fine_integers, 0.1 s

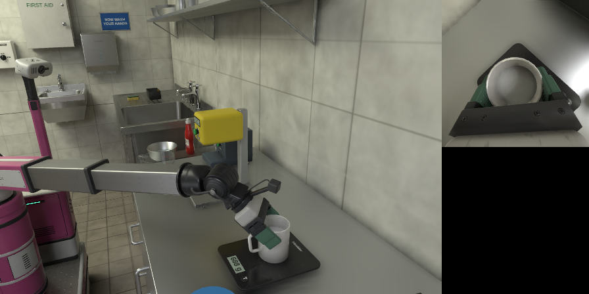R 834 873 87, 43 59 -68, 81 -58 0, 74. Camera 1420 533 561, -89 31 -35, 34 94 -3
83376,87336,8663,-23069,-11844,-10019,7406

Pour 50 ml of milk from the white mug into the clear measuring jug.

83375,87304,8633,-23069,-11826,-10009,6374
